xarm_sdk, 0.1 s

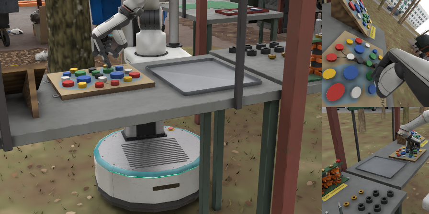R 548 -289 50, 1 -1 -100, -13 -99 1, 0, tips 30 62 114, 25 64 175, 9 62 106, -14 57 94, -31 55 85. Camera 2175 -515 483, -90 24 -35, 26 97 -1
arm.set_servo_cartesian([547.8, -289.2, 50.3, 179.5, -0.6, -7.4])
arm.set_gripper_position(0)
arm.move_thumb(30.0, 62.2, 114.1)
arm.move_index(25.2, 63.5, 175.3)
arm.move_middle(8.5, 61.6, 105.8)
arm.move_ring(-14.0, 57.4, 93.8)
arm.move_little(-31.4, 55.2, 85.0)

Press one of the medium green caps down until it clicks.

arm.set_servo_cartesian([545.7, -287.3, 34.5, 180.0, -0.2, -7.4])
arm.move_thumb(29.9, 62.6, 114.7)
arm.move_index(24.5, 67.8, 176.6)
arm.move_middle(9.2, 62.1, 105.8)
arm.move_ring(-13.9, 57.0, 94.0)
arm.move_little(-31.4, 55.3, 85.0)
